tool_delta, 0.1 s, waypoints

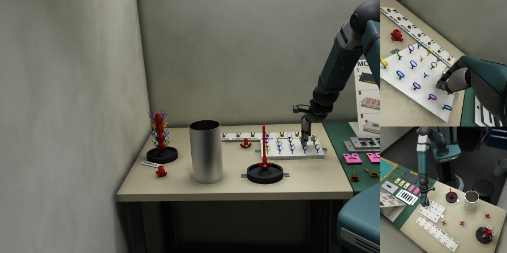R 359 610 1448, -17 99 -2, 9 4 100, 0, tips 15 41 125, 17 52 126, 6 44 74. Base. Camera 653, -3 34 94, 100 8 0

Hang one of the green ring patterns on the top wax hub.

R503499486500500500500t500505498i500494498m500500497 B500500500
